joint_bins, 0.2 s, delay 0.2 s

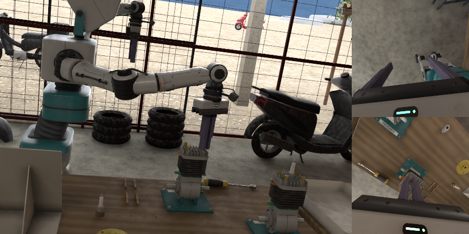R joints 87 52 -68 56 -103 105 -116, 546 -485 231, 0 0 -100, -88 -47 0, 9. L joints -8 127 40 111 -45 99 -139, 324 299 416, 0 0 -100, 0 -100 0, 128. Torso joints 394. Base. Camera 165 -1718 638, 20 95 -24, 97 -18 14

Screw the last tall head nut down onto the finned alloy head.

128 128 128 127 128 128 128 1 128 128 128 128 128 128 128 255 128 128 128 128
